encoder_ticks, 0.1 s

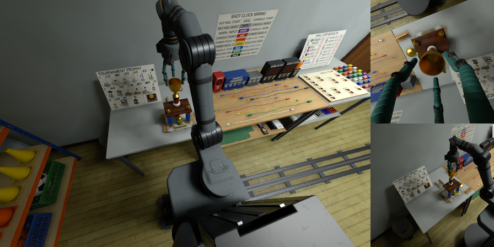R joints 2 -8 21 67 -37 112 -53, 583 35 1125, 1 0 -100, -38 92 0, 83. Torso joints 742. Base. Head -17 56. Camera 8 148 1564, 53 -16 -83, -29 -96 0
2072,1952,2282,2811,1633,3323,1448,83,742,0,0,2048,1855,2687

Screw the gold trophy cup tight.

2107,1902,2288,2800,1628,3331,1169,83,742,0,0,2048,1855,2687
